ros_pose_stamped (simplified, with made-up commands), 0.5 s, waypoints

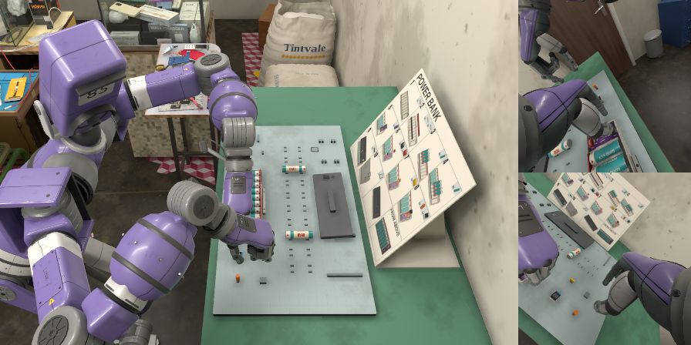R 488 -248 112, 0 0 -100, 98 17 0, 22, tips 15 21 124, 15 72 125, 6 43 74, -10 40 66. L 442 -106 44, 0 1 -100, -3 100 1, 9, tips 15 -30 124, 15 -64 125, 6 -43 74, -10 -40 66. Base. Camera 509 -857 911, -1 73 -68, 100 0 -1
right_pose: {position: {x: 0.4879, y: -0.2481, z: 0.1120}, orientation: {x: -0.642, y: -0.766, z: 0.000, w: 0.002}}
right_gripper: {position: 0.0216}
right_thumb: {thumb_x: 0.0154, thumb_y: 0.0209, thumb_z: 0.1241}
right_index: {index_x: 0.0153, index_y: 0.0718, index_z: 0.1254}
right_middle: {middle_x: 0.0064, middle_y: 0.0432, middle_z: 0.0740}
right_ring: {ring_x: -0.0098, ring_y: 0.0402, ring_z: 0.0661}
left_pose: {position: {x: 0.4415, y: -0.1057, z: 0.0439}, orientation: {x: 0.016, y: -1.000, z: -0.003, w: 0.000}}
left_gripper: {position: 0.0086}
left_thumb: {thumb_x: 0.0149, thumb_y: -0.0302, thumb_z: 0.1242}
left_index: {index_x: 0.0153, index_y: -0.0645, index_z: 0.1253}
left_middle: {middle_x: 0.0062, middle_y: -0.0430, middle_z: 0.0736}
left_ring: {ring_x: -0.0099, ring_y: -0.0404, ring_z: 0.0657}
base: {forward: 0.0000, left: 0.0000, turn_left: 0.000}

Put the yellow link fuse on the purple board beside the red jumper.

right_pose: {position: {x: 0.4930, y: -0.2327, z: 0.1068}, orientation: {x: -0.774, y: -0.633, z: 0.000, w: 0.002}}
right_gripper: {position: 0.0110}
right_thumb: {thumb_x: 0.0154, thumb_y: 0.0281, thumb_z: 0.1241}
right_index: {index_x: 0.0154, index_y: 0.0641, index_z: 0.1249}
right_middle: {middle_x: 0.0063, middle_y: 0.0430, middle_z: 0.0739}
right_ring: {ring_x: -0.0098, ring_y: 0.0402, ring_z: 0.0662}
left_pose: {position: {x: 0.4501, y: -0.0470, z: 0.0952}, orientation: {x: 0.126, y: -0.992, z: 0.002, w: -0.001}}
left_gripper: {position: 0.0127}
left_thumb: {thumb_x: 0.0149, thumb_y: -0.0268, thumb_z: 0.1241}
left_index: {index_x: 0.0153, index_y: -0.0664, index_z: 0.1253}
left_middle: {middle_x: 0.0061, middle_y: -0.0431, middle_z: 0.0739}
left_ring: {ring_x: -0.0099, ring_y: -0.0404, ring_z: 0.0658}
base: {forward: 0.0000, left: 0.0002, turn_left: 0.000}
